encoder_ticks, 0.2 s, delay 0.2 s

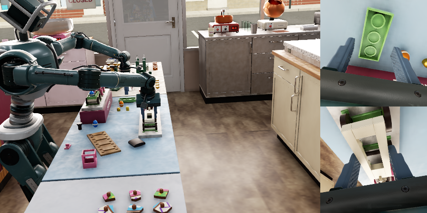R joints 87 17 -103 64 -69 61 131, 564 -26 921, 0 37 -93, -100 0 0, 46. L joints 105 73 -124 93 -87 70 17, 431 452 913, 0 0 -100, -2 -100 0, 61. Torso joints 431. Base. Camera 591 -1632 1508, 2 95 -32, 100 -3 -5
3037,2244,874,2778,1258,2743,3533,46,3245,2876,632,3106,1064,2845,2244,61,431,0,0,2048

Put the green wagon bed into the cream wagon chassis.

3034,2247,869,2786,1250,2729,3542,43,3206,2863,627,3090,1060,2803,2244,61,431,0,0,2048
